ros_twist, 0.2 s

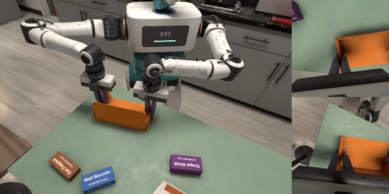R 322 -290 26, 0 1 -100, 34 94 1, 17. L 396 -86 21, 1 1 -100, -34 -94 -1, 9. Base. Camera 856 -164 608, -70 9 -71, 10 99 2

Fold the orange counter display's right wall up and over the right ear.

right_twist: {linear: {x: -0.005, y: -0.017, z: 0.008}, angular: {x: 0.00, y: 0.00, z: 0.00}}
right_gripper: {position: 0.000}
left_twist: {linear: {x: 0.000, y: 0.000, z: 0.000}, angular: {x: 0.00, y: 0.00, z: 0.00}}
left_gripper: {position: 0.000}
cmd_vel: {linear: {x: 0.000, y: 0.000}, angular: {z: 0.00}}
